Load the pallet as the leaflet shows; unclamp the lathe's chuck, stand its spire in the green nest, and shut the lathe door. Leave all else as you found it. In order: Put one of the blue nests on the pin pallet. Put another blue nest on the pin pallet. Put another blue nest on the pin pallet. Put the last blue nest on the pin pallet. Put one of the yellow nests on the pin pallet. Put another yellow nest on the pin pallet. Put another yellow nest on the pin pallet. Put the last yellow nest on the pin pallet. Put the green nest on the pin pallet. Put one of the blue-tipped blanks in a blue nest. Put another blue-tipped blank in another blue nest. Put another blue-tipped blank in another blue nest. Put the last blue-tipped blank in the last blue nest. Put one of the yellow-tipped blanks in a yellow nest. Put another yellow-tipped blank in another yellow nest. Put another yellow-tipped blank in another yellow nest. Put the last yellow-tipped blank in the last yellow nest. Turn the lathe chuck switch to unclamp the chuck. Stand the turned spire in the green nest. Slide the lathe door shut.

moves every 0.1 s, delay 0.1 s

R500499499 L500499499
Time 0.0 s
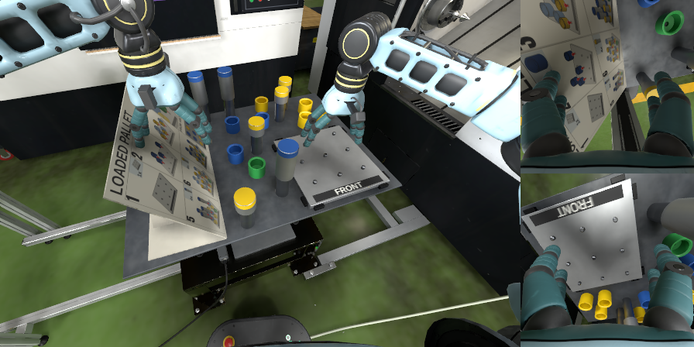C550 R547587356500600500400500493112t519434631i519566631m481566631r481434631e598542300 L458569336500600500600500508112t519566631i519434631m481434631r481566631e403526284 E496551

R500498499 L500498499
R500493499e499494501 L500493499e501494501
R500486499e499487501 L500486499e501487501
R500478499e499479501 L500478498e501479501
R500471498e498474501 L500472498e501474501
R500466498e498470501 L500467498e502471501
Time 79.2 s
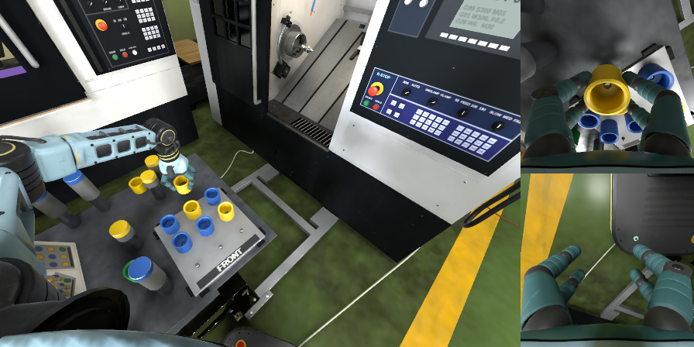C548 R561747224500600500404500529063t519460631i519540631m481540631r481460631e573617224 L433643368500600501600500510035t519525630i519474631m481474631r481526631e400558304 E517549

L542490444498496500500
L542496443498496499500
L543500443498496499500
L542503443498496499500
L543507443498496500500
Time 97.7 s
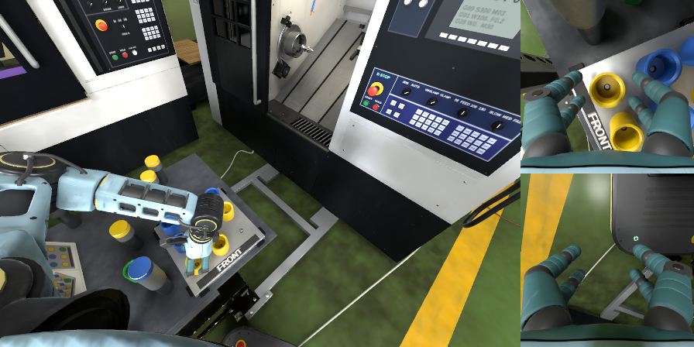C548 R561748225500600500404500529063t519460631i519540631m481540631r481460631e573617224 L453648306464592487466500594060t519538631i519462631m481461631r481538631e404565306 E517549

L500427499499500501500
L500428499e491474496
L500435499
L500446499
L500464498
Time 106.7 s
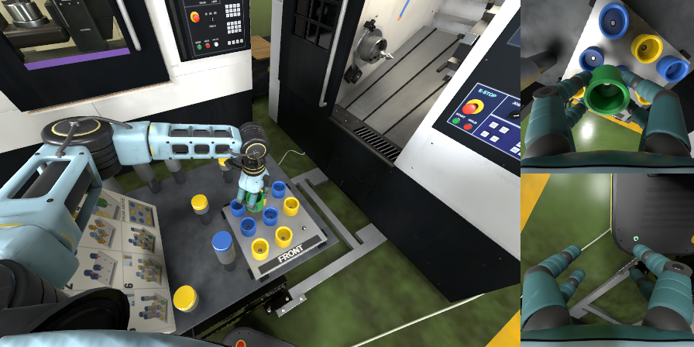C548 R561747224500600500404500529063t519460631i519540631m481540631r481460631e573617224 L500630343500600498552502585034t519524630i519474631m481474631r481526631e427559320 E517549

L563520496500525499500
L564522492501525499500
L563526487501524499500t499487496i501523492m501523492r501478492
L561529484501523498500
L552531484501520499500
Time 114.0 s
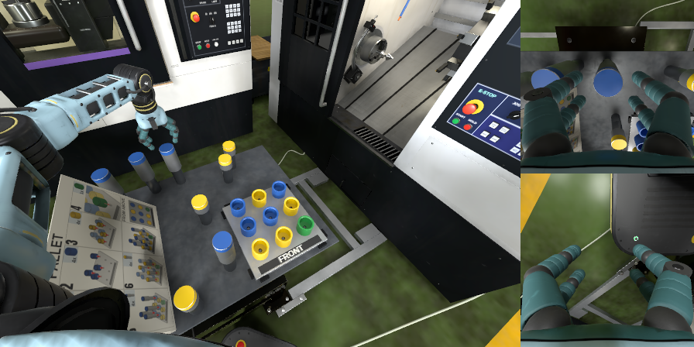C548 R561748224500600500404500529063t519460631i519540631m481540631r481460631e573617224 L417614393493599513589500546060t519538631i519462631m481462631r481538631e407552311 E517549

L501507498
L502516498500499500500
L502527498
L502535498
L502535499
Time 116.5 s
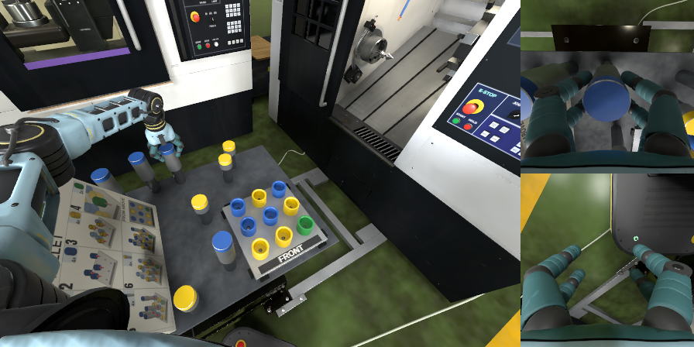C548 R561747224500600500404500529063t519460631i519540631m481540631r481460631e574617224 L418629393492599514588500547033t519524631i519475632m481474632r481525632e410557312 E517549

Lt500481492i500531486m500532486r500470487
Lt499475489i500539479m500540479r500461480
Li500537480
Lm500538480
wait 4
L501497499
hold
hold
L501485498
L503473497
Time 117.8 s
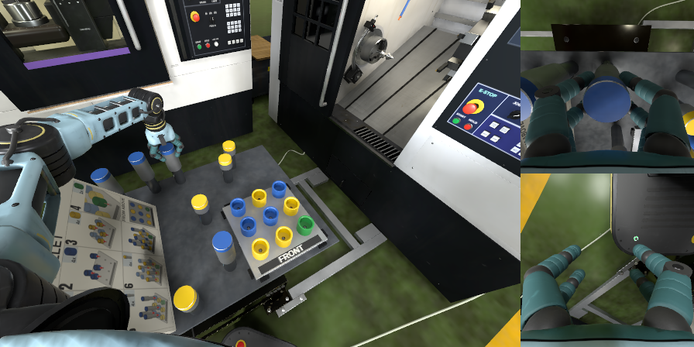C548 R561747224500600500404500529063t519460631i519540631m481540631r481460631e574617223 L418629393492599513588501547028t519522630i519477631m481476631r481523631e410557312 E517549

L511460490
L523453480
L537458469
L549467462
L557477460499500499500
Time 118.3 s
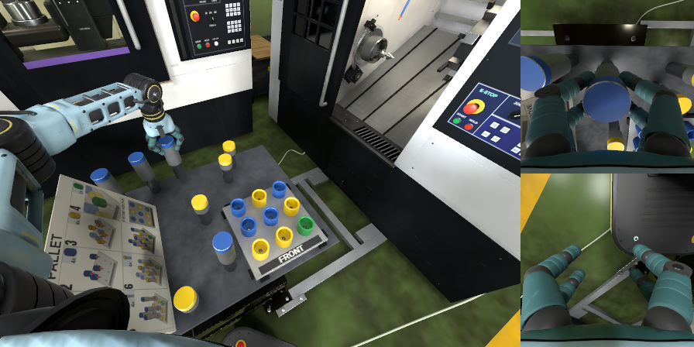C548 R561747224500600500404500529063t519460631i519540631m481540631r481460631e574617223 L422619390492599514588500547028t519522630i519477631m481476631r481523631e405551308 E517549

L561483461
L564486464
L566487467
L568487471e521495516
L570488475e527494520
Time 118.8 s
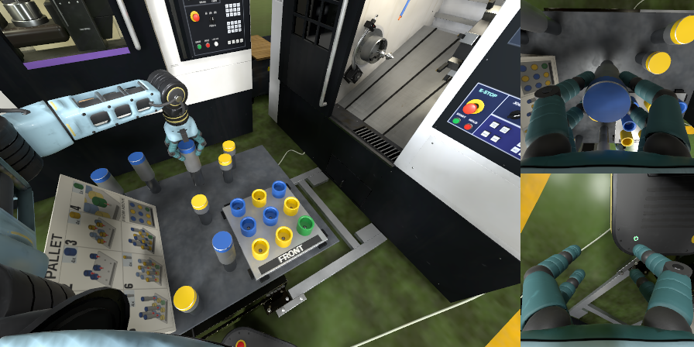C548 R561747224500600500404500529063t519460631i519540631m481540631r481460631e574617223 L447611375493599514588500547028t519522630i519477631m481476631r481523631e403550307 E517549

L572489480499500499500e536494524
L573490485e542496525
L573491490e549497525
L573491494499500499500e554498523
L573492498e560498521
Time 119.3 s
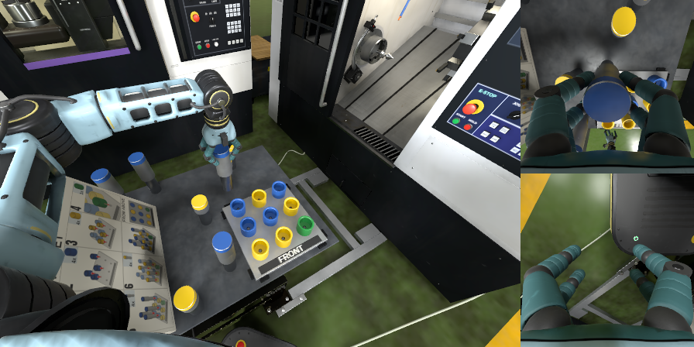C548 R561748224500600500404500529063t519460631i519540631m481540631r481460631e573617223 L475608368493599513588500547028t519522630i519477631m481476631r481523631e417548316 E517549

L572492502e564499517
L571494507e569501513
L569496511e573502507
L563500512e571504502
L554503512e566505496
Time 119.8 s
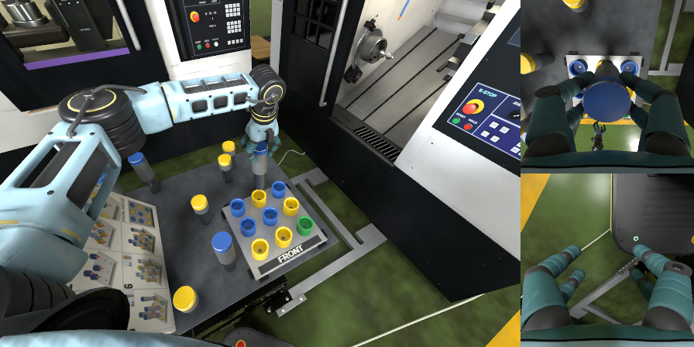C548 R560748224500600500404500529063t519460631i519540631m481540631r481460631e573617223 L504607370493599511588501548028t519522630i519477631m481476631r481523631e443548323 E517549

L538507509501501499500e551506494
L523509506
L510507503
hold
hold
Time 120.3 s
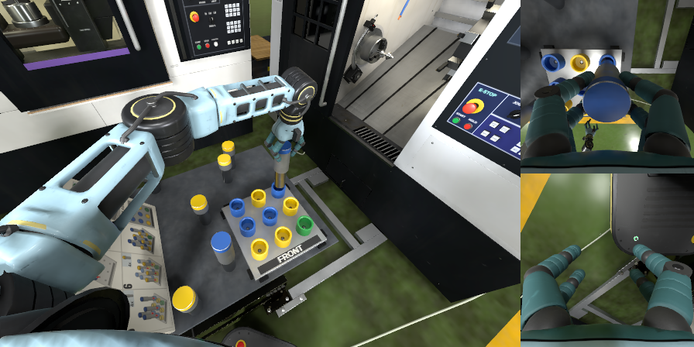C548 R560748224500600500404500529063t519460631i519540631m481540631r481460631e572617223 L519610374493599511588501547028t519522630i519477631m481476631r481523631e461551322 E517549

L499497499
hold
hold
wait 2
L497497498
hold
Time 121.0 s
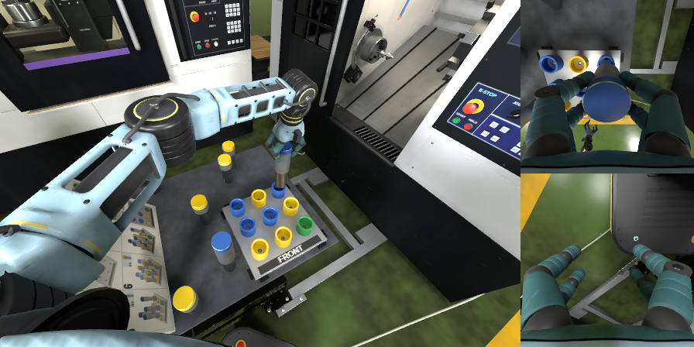C548 R560748224500600500404500529063t519460631i519540631m481540631r481460631e573617223 L520611375494599512588500547028t519522630i519477631m481476631r481523631e462551321 E517549

hold
hold
hold
L499502498
L499507498
L498513498500500501500t499478491r500463480
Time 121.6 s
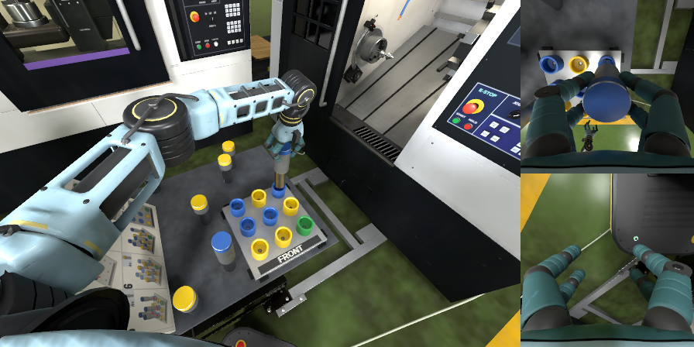C548 R560748224500600500404500529063t519460631i519540631m481540631r481460631e573617223 L519612375494599512588500547028t519522630i519477631m481476631r481523631e461551322 E517549

L499515498
L499516498
L499516498
L499516498
L499514497
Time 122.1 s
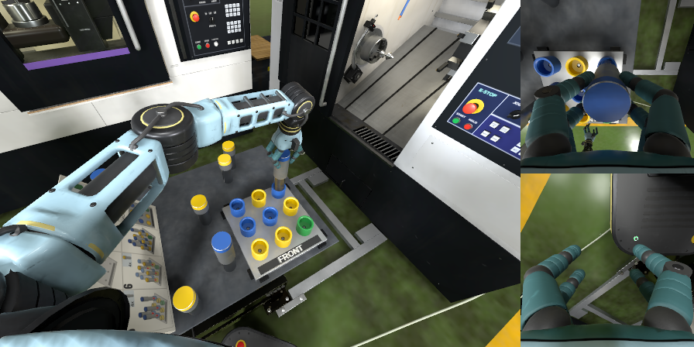C548 R560748224500600500404500529063t519460631i519540631m481540631r481460631e573617223 L519619375493599511588501547028t519522630i519477631m481476631r481523631e462554321 E517549

L499509498
hold
hold
hold
hold
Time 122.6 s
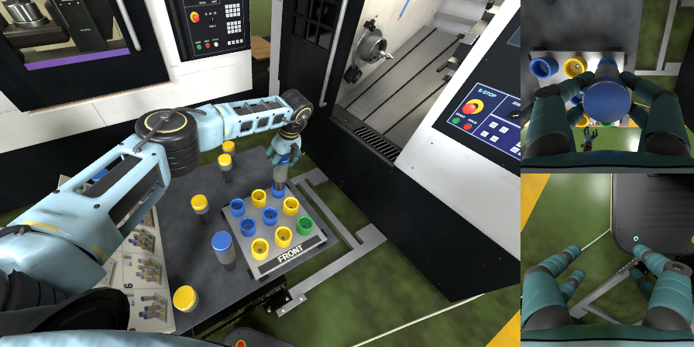C548 R560748224500600500404500529063t519460631i519540631m481540631r481460631e573617224 L519622375493599512588501547028t519522630i519477630m481476631r481523631e463556321 E517549

L499501498t500488496i500520492m500521492r500479492
L499500498t500501500i500500501m500501500r500501500
Lt500502500i500498500m500498500r500502500
Lt500504500i500496500m500496500r500504500
Lt499510501i500489500m500490500r500510500
Lt499515501i500485500m500486500r500514500
Lt499512501i500488500m500490500r500511500
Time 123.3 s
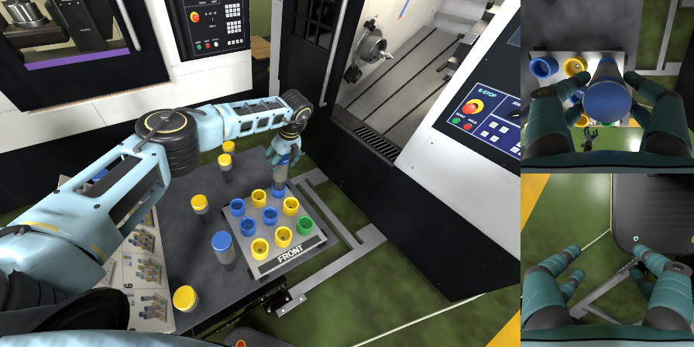C548 R560748224500600500404500529063t519460631i519540631m481540631r481460631e573617224 L519623375493599512588501547044t519530631i519470631m481469631r481531631e463556321 E517549

Lt500505500i500495500m500495500r500505500
L499494499
L499483499
L497469499
L493455500
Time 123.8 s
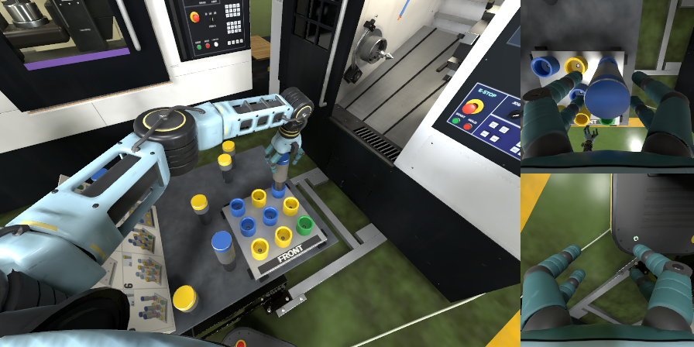C548 R560748224500600500404500529063t519460631i519540631m481540631r481460631e573617223 L519620375493599512588501547060t519538631i519462631m481462631r481538631e463556321 E517549

L481453500
L462462501499500499500
L445476502
L433488503497499499500
L429494504497499499500
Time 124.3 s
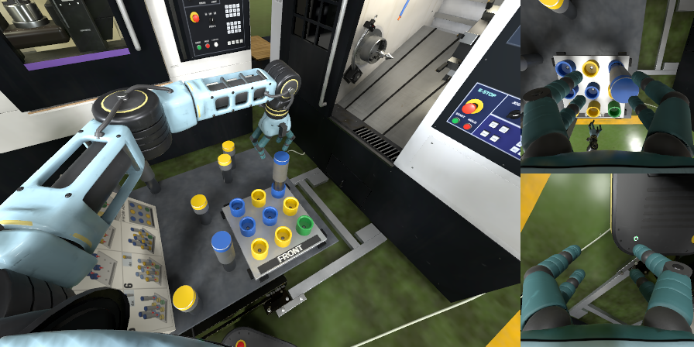C548 R560748224500600500404500529063t519460631i519540631m481540631r481460631e572617224 L507606375494599512588500547060t519538631i519462631m481462631r481538631e451548324 E517549

L428498503497500499500
L428499503498500499500
L428500502498500499500
L428501503497500499500
L429502503
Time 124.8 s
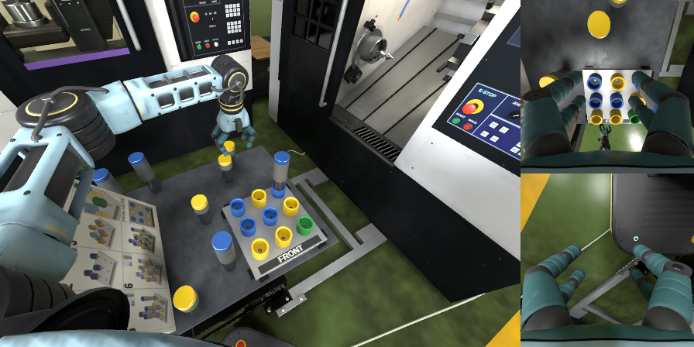C548 R561747224500600500404500529063t519460631i519540631m481540631r481460631e573617224 L479605377496600509588499547060t519538631i519462631m481462631r481538631e427548321 E517549

L430502503497500500500
L430502503498500500500
L430502502498500499500
L430503502498500499500
L430503502
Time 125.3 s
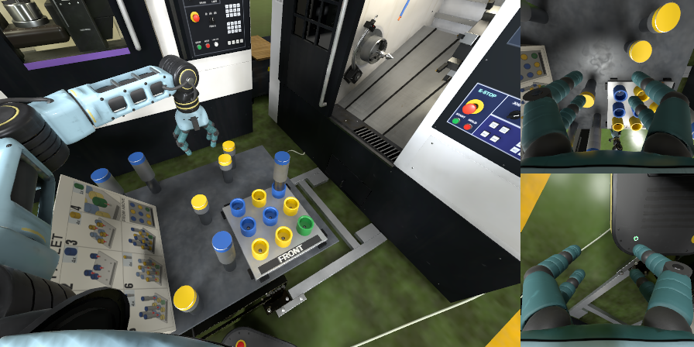C548 R561747224500600500404500529063t519460631i519540631m481540631r481460631e573617224 L451606378498600505588499547060t519538631i519462631m481462631r481538631e410549313 E517549

L430504503498499500500e478500483
L430504503498499500500e482499485
L431505503498500500500e485499487
L431506502498500500500
L432507502
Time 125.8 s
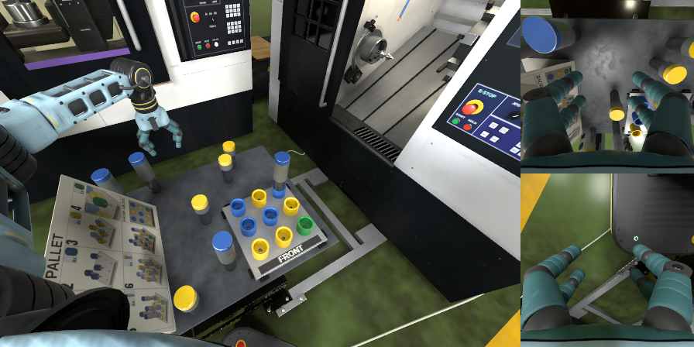C548 R561748224500600500404500529063t519460631i519540631m481540631r481460631e573617224 L423608380499600502588500547060t519538631i519462631m481462631r481538631e401550306 E517549

L436509502499500499500
L443510501499500500500
L454511501499500500500
L467512500
L480510500
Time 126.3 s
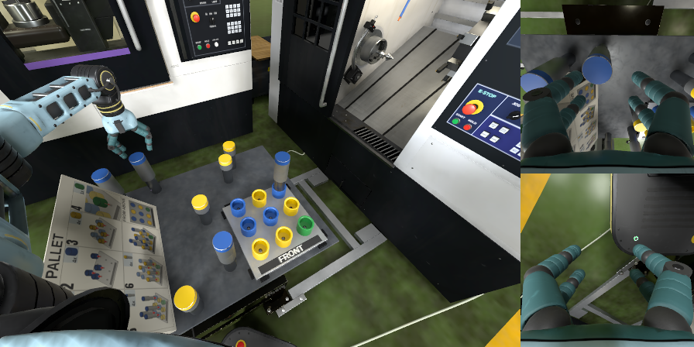C548 R561748224500600500404500529063t519460631i519540631m481540631r481460631e573617224 L399613381501600500588499547060t519538631i519462631m481462631r481538631e400551304 E517549

L490506500
hold
L500500499
hold
hold
hold
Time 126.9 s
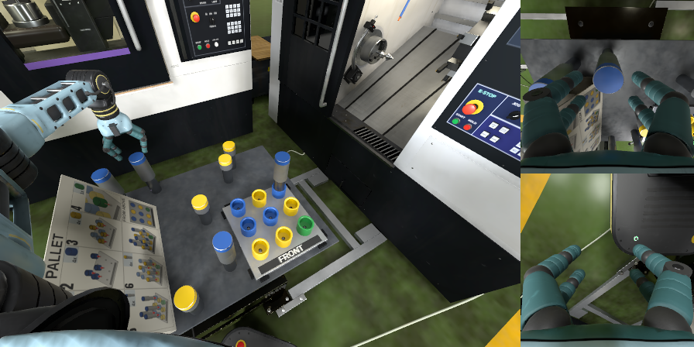C548 R561748224500600500404500529063t519460631i519540631m481540631r481460631e573617224 L395615381500600500588500547060t519538631i519462631m481462631r481538631e400552305 E517549

hold
L502499499
hold
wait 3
L502507498
L502515498
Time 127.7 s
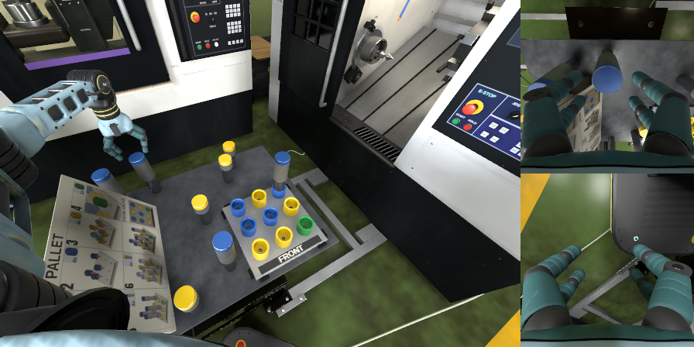C548 R561748224500600500404500529063t519460631i519540631m481540631r481460631e573617224 L395615381500600500588500547060t519538631i519462631m481462631r481538631e400552305 E517549

L502527498
L501533498
L501533498
L501528498
L500517498
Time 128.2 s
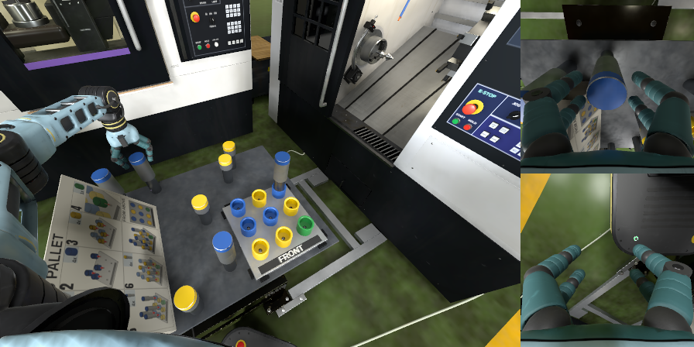C548 R561748224500600500404500529063t519460631i519540631m481540631r481460631e573617224 L396626381500600500588500547060t519538631i519462631m481462631r481538631e402556306 E517549

L500508499
hold
hold
hold
Lt500494500i500506500m500506500r500494500
Lt500488500i500512500m500512500r500488500
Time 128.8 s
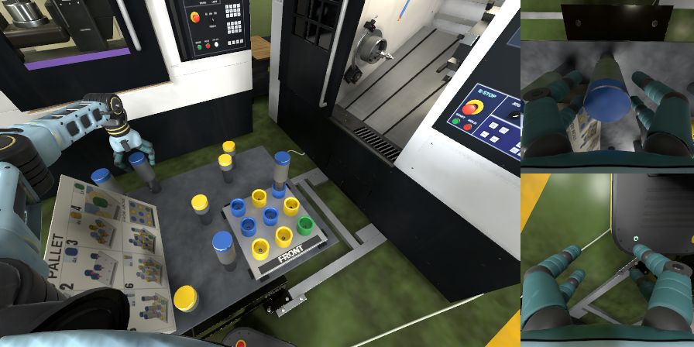C548 R561748224500600500404500529063t519460631i519540631m481540631r481460631e573617224 L396630381500600500588500547060t519538631i519462631m481462631r481538631e403558307 E517549

Lt500488500i500512500m500512500r500488500
Lt500488500i500512500m500512500r500488500
Lt500490500i500511500m500511500r500489500
Lt500494498i500510497m500510497r500491497
Lt500486494i500523491m500523491r500479492
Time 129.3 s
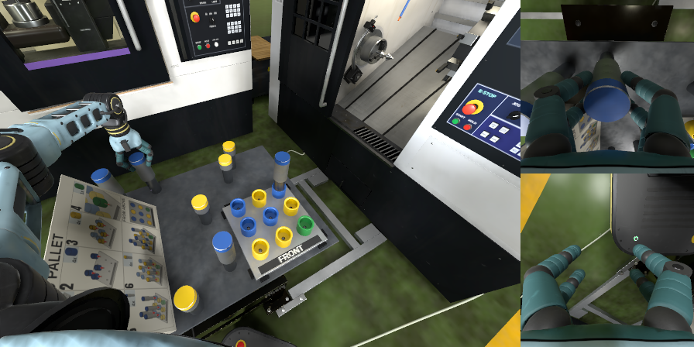C548 R561748224500600500404500529063t519460631i519540631m481540631r481460631e573617224 L396630381500600500588500547033t519524632i519475632m481474632r481525631e403558307 E517549

Lt500478490i500534483m500534483r500468484
Lt500482493i500527488m500527488r500473489
Lt499483494i500526489m500526489
Lt499484494
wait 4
L501497498
hold
hold
hold
L501485498
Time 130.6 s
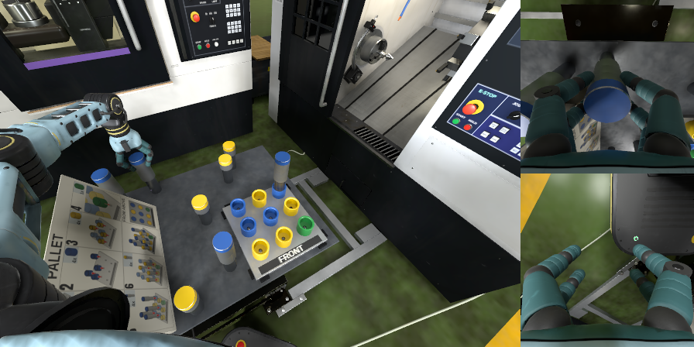C548 R561748224500600500404500529063t519460631i519540631m481540631r481460631e573617223 L396630381500600500588500547030t519523630i519477631m481477631r481523630e403558306 E517549

L503473499
L513461501t499482494i500528488m500528488r500472488
L527453503t499480492i500532485m500532485r500469485
L545457505t499477490i500535482m500535482r500465482
L558466506t499476490i500537481m500537481r500464481
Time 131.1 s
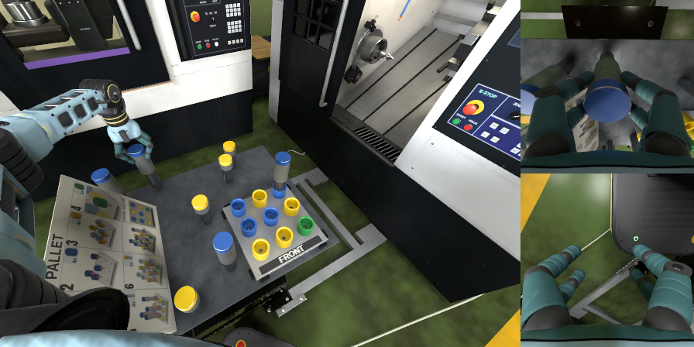C548 R561748224500600500404500529063t519460631i519540631m481540631r481460631e573617223 L399621382500600500588500547030t519523630i519477631m481477631r481523630e402554305 E517549

L567476504
L570481501i500537480e514493513
L571484496e514493511
L570485491e514493511
L570487486e513495510
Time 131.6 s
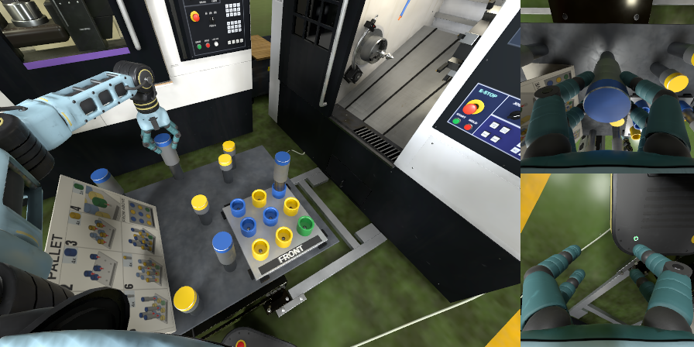C548 R561747224500600500404500529063t519460631i519540631m481540631r481460631e573617223 L426611383500600500588500547029t519522630i519477631m481477631r481523630e405551309 E517549

L569487482e513496509
L568489476e512497508
L567489472e512497508
L564490467e512497507
L562491462e511497507
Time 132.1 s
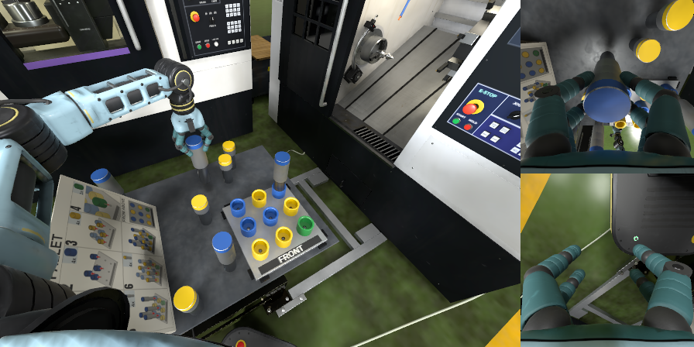C548 R561748224500600500404500529063t519460631i519540631m481540631r481460631e573617223 L453608376499600500588500547029t519522630i519477631m481477631r481523630e410549312 E517549

L559493458e510498506
L555496456e511498506
L548499457e511500506
L540503461e510501505
L529507470e508503504
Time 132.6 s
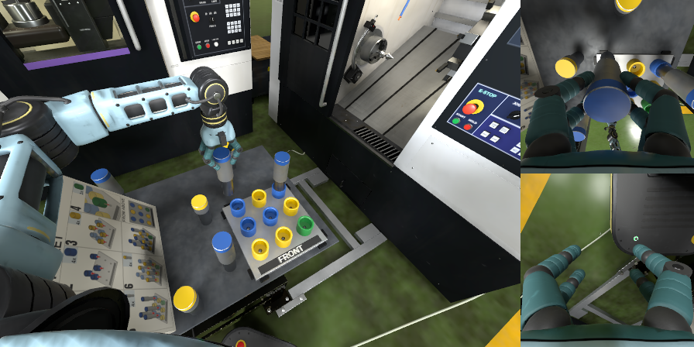C548 R561748224500600500404500529063t519460631i519540631m481540631r481460631e573617223 L474607362499600501588500547029t519522630i519477631m481477631r481523630e414549315 E517549

L518510480e506504503
L509508490e503503502
L503503495e502502501
hold
L500497498
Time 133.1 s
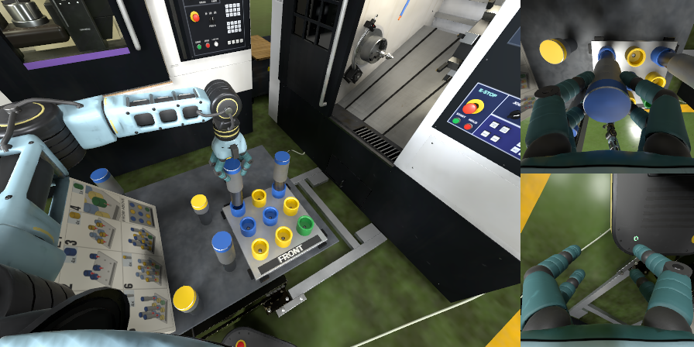C548 R561747224500600500404500529063t519460631i519540631m481540631r481460631e573617223 L482611354500600500588500547029t519522630i519477631m481477631r481523630e416550316 E517549

hold
hold
hold
hold
L500498498
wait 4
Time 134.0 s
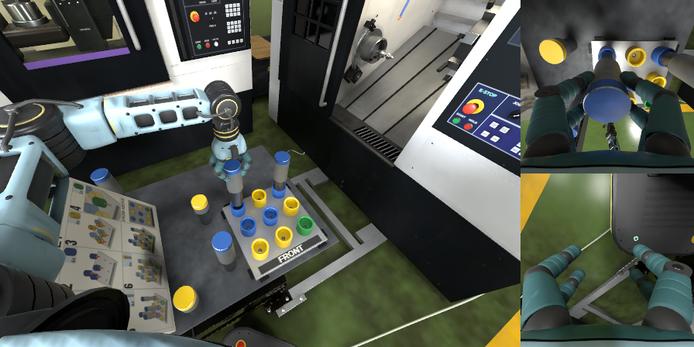C548 R561747224500600500404500529063t519460631i519540631m481540631r481460631e573617223 L481611354500600500588500547029t519522630i519477631m481477631r481523630e416550316 E517549

L500502499500500499500
L500507499
L499512499
L500514498500500499500
L500516498
L500516498
